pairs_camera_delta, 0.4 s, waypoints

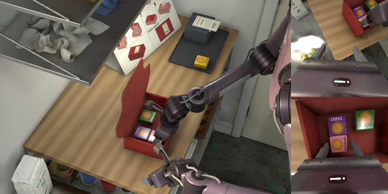R 46 146 1572, -28 53 80, 35 -72 60, 70. L 37 253 1396, -35 19 92, 80 -44 40, 89. Base. Camera 2135, 0 -66 -76

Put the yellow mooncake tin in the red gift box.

R: position x=+29 y=-62 z=-45 rotation rx=+1.4 ry=-2.8 rz=+2.4 | L: position x=+0 y=+0 z=+0 | base forward=+0 left=+0 turn_left=+0.0
